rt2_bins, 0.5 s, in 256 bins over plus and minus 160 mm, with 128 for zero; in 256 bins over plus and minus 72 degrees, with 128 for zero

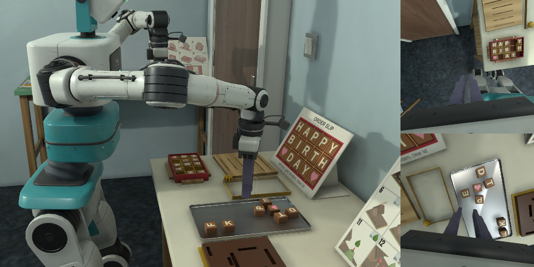R 517 -209 55, 0 0 -100, -26 -97 0, 33. L 260 260 218, 0 0 -100, 16 -99 0, 14. Base. Camera 335 -1200 562, 5 94 -33, 100 -5 2

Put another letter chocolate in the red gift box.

0 148 96 124 128 128 147 189 128 128 128 128 128 128 228 128 128 128
